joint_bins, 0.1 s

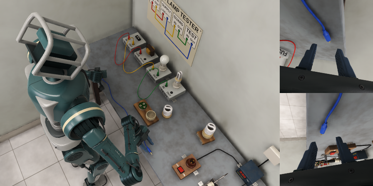R joints 23 51 -68 121 6 -108 -52, 333 -323 51, 29 -61 -74, 91 42 2, 42. L joints -2 30 -41 120 -21 -110 -76, 322 280 47, 31 61 -73, -91 42 -3, 42. Torso joints 481. Base. Camera -36 -734 1459, 31 44 -84, 86 -51 4

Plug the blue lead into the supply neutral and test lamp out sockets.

128 128 128 127 128 128 127 97 128 128 128 128 128 128 128 97 128 128 128 128
